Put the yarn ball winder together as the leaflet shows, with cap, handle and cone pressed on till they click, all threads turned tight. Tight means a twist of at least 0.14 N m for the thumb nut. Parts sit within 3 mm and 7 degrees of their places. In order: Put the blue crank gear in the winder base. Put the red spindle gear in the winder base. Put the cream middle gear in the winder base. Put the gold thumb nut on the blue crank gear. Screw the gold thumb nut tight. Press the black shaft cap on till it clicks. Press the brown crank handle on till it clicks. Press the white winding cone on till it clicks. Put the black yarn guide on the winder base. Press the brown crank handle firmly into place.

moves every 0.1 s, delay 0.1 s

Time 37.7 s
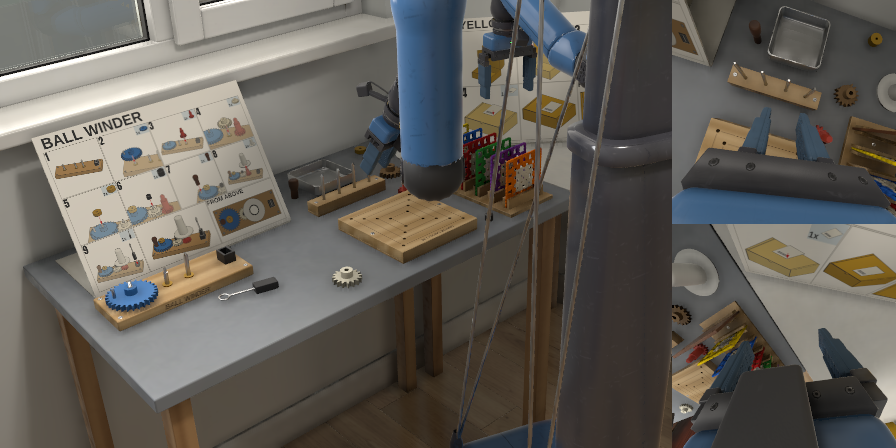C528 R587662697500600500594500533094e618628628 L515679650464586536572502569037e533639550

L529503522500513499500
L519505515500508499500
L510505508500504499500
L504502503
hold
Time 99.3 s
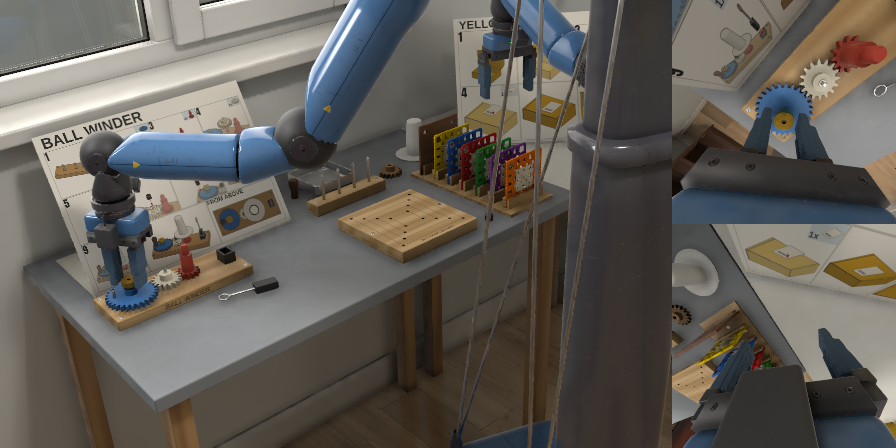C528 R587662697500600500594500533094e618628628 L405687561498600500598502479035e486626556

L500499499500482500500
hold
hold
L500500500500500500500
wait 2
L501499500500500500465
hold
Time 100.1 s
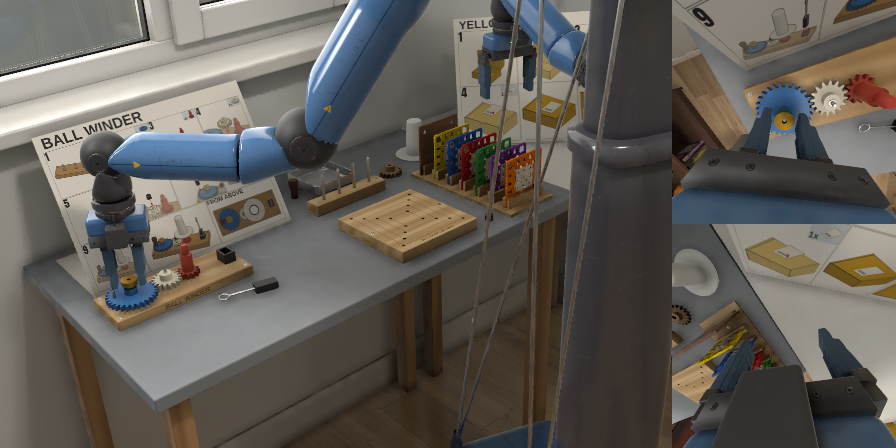C528 R587662697500600500594500533094e618628628 L405687560498600500599502515035e486626556

L500500500
hold
hold
hold
L500500500500512500500
L500500500499532500500
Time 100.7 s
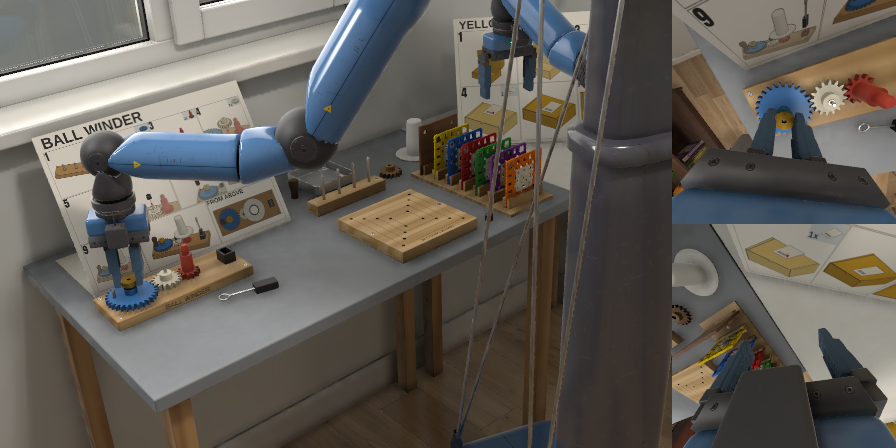C528 R587662697500600500594500533094e618628628 L405687560498600500599502515025e486626556

L500500500499546500500
L500500500499550500500
L500500500499551500500
L501500500499551500500
L501500500499551500500
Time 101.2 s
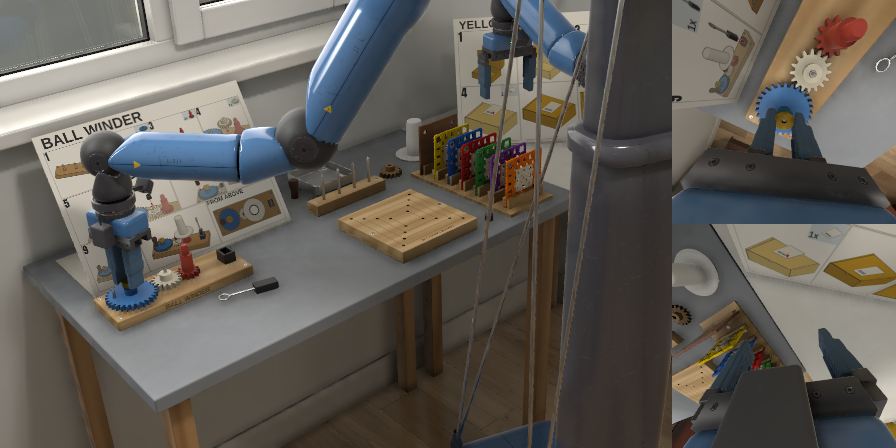C528 R587662697500600500594500533094e618628628 L405687561498600500579502439025e486626556

L501500500499550500500
L501500500499550499500
L501500500498551499500
L501500500498551500500
L501500499499551500500
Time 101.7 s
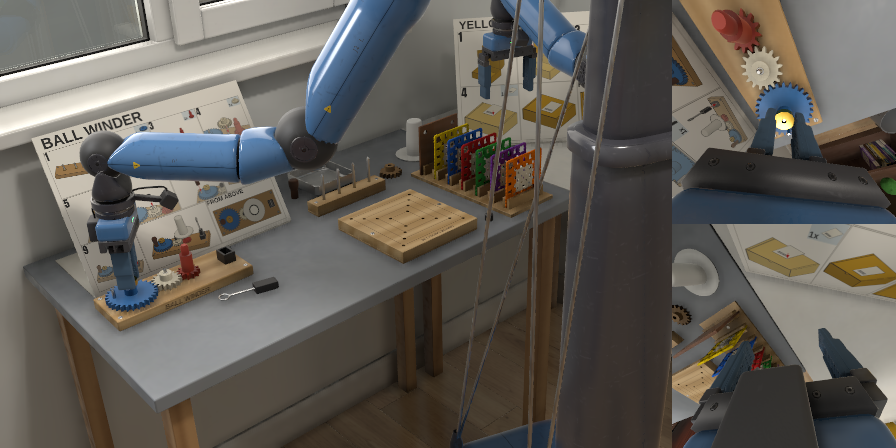C528 R587662697500600500594500533094e618628628 L405687561498600500494500400025e486626556

L501500499499550500500
L501500499498550500500
L501500499498551500500
L501500499498551500500
L501500499498550500500
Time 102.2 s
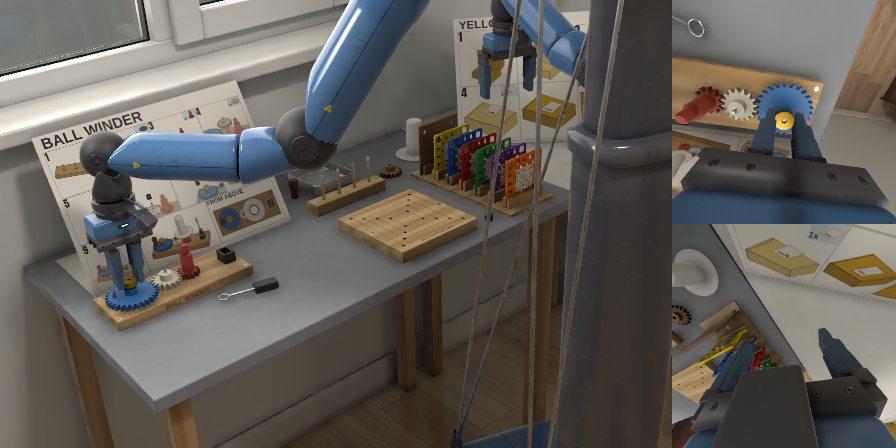C528 R587662697500600500594500533094e618628628 L405687561498600501414499449025e486625556

L501500499498550500500
L500500499499544500500
L500500499499533500500
L500500499499526500500
L500500499499523500500
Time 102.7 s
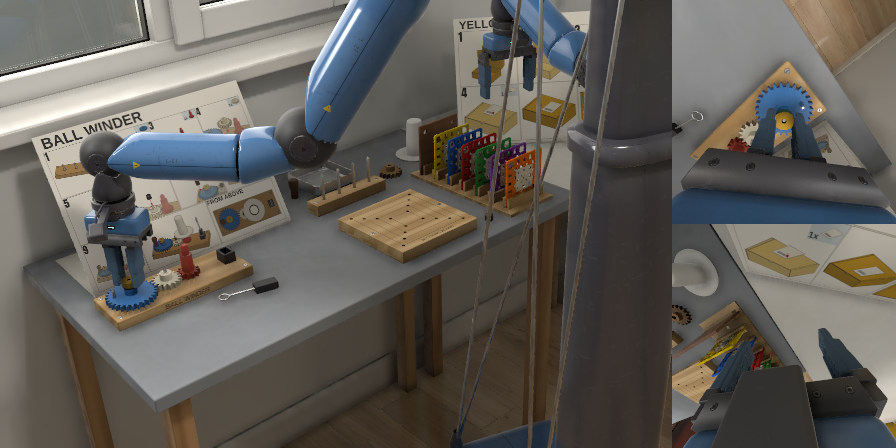C528 R587662697500600500594500533094e618628628 L405687561499600500404499530025e486625556

L500500499499523500500
L500500499499523500500
L500500499500519500500
L501500500500510500500
L501500500
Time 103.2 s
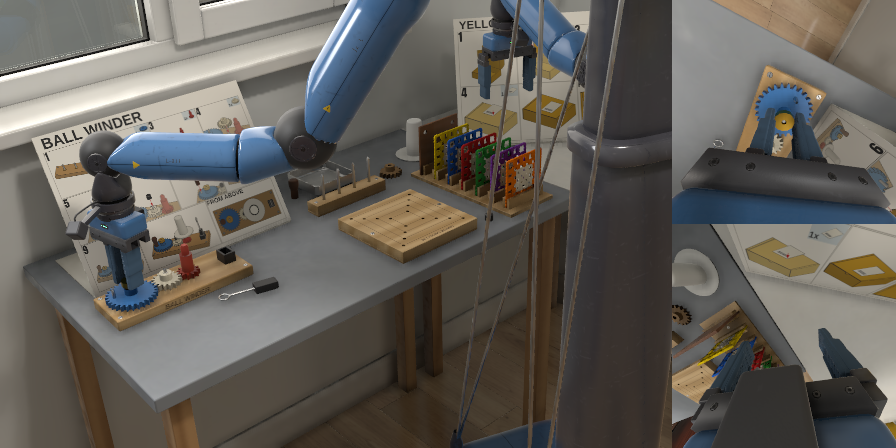C528 R587662697500600500594500533094e618628628 L405687560499600500423499564026e486625556

hold
hold
L501500500500501500511
hold
hold
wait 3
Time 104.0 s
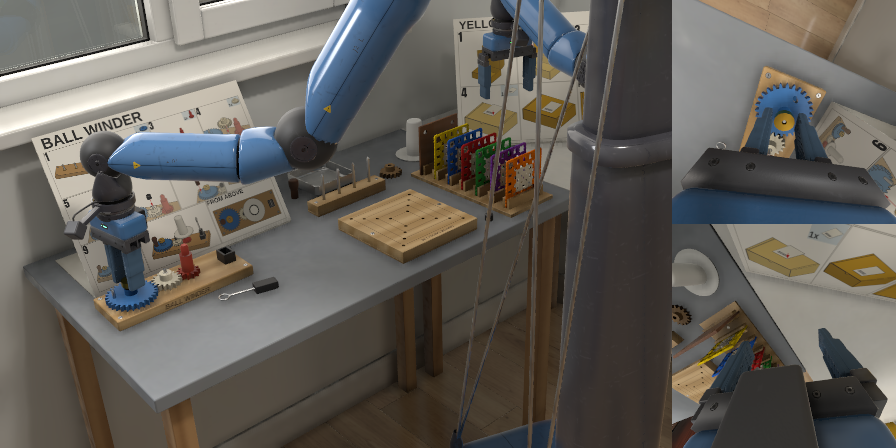C528 R587662697500600500594500533094e618628628 L406688561498600500425499566037e486626556

L500494500
L500484500
L505477504
L514473511501499501500
L525475520502497501500
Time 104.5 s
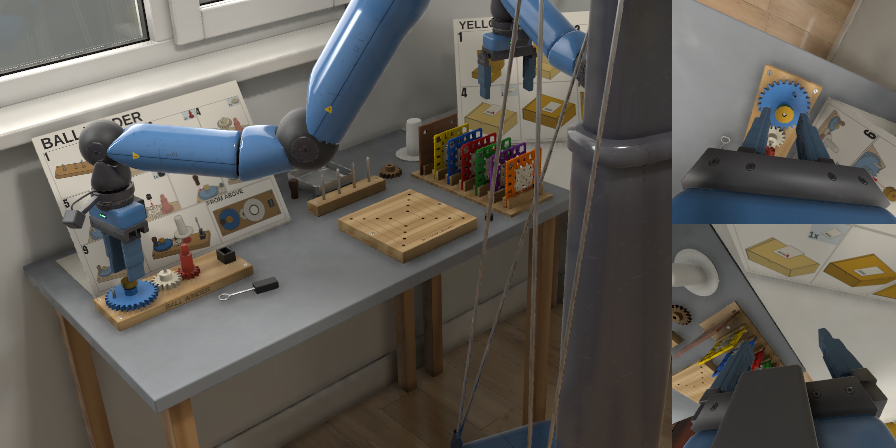C528 R587662697500600500594500533094e618628628 L406682561498600500425499566037e487626557

L535483528502495502500
L540489533503495502500
L542493533503495501500
L543495532504496501500
L544498531504497501500
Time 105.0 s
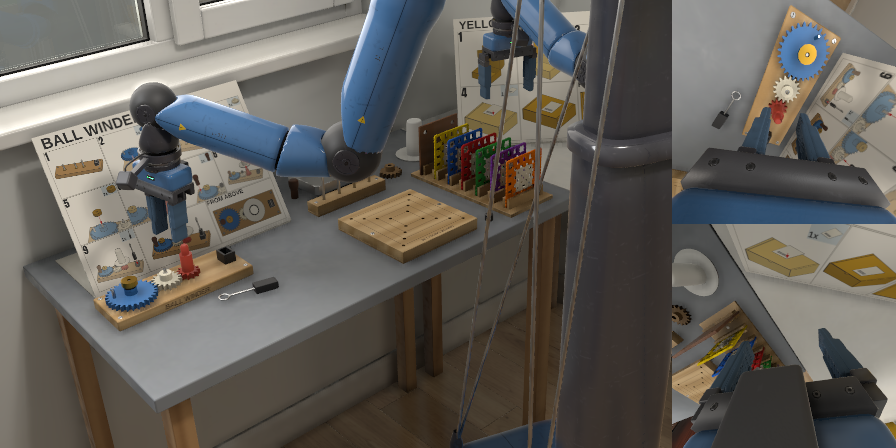C528 R587662697500600500594500533094e618628628 L425672576494600504420493560037e505634559

L545500530504497501500
L546501528505497500500
L547502527505498500500
L548503527505499500500
L548504526505499499500
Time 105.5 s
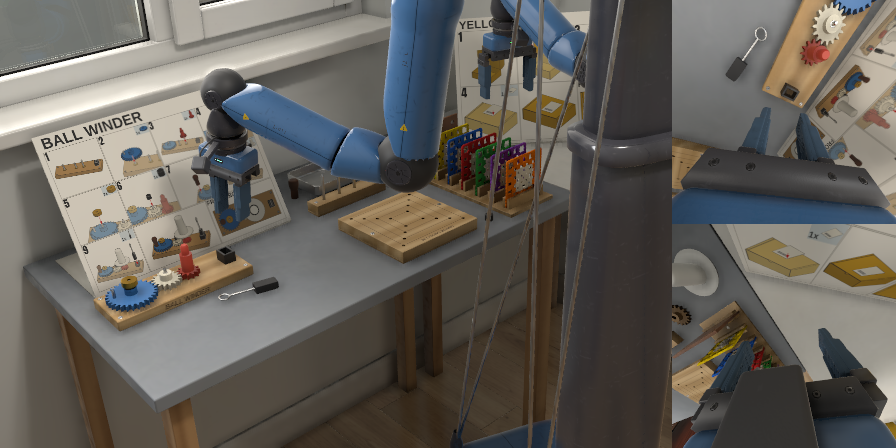C528 R587662697500600500594500533094e618628628 L451672591492599511417487555037e526638557

L548505526505499498500
L548505525505500498500
L549505524505501498500
L550506522505501498500
L551507521505502497500
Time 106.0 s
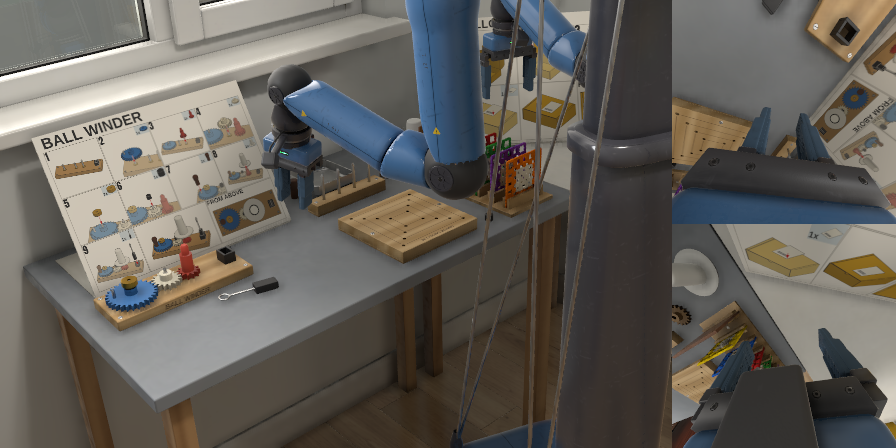C528 R587662697500600500594500533094e618628628 L478674604494598519417484553037e543638547

L552507519505504496500
L552507517505505496500
L553508515505505495500
L553509512504506495500
L554509511504507495500
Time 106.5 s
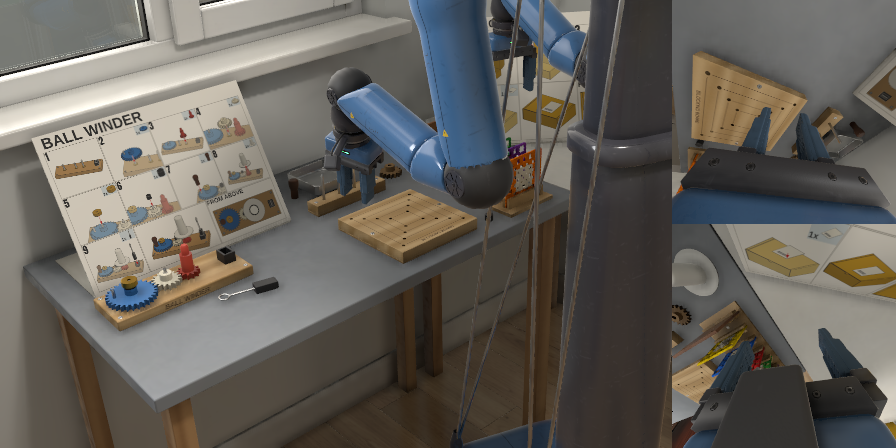C528 R587662697500600500594500533094e618628628 L506678613501596527420485558037e548634531

L554509511503508494500
L555509511502508493500
L555509511502508493500
L554510510502508493500
L555510510501508493500
